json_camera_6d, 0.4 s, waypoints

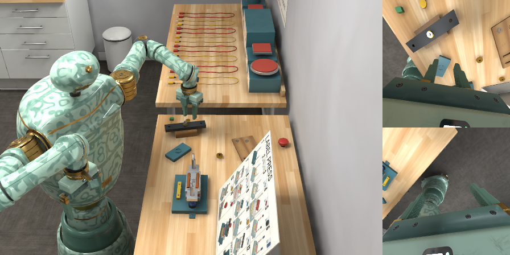R -315 222 1374, 3 79 61, -55 52 -65, 110. L -5 -56 2029, 3 80 60, 82 32 -47, 38. Base. Camera 2147, -3 -79 -61
{"right": {"position": [-0.315, 0.222, 1.374], "rotation": [0.836, 0.315, -0.449, -0.547, 0.523, -0.653], "gripper": 0.110}, "left": {"position": [-0.005, -0.056, 2.029], "rotation": [0.567, -0.503, 0.652, 0.823, 0.319, -0.470], "gripper": 0.038}, "base": [0.000, 0.000, 0.000]}

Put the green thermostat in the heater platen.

{"right": {"position": [-0.316, 0.223, 1.374], "rotation": [0.836, 0.315, -0.449, -0.548, 0.522, -0.654], "gripper": 0.110}, "left": {"position": [-0.060, -0.092, 2.160], "rotation": [0.222, -0.589, 0.777, 0.974, 0.109, -0.197], "gripper": 0.038}, "base": [0.000, 0.000, 0.000]}
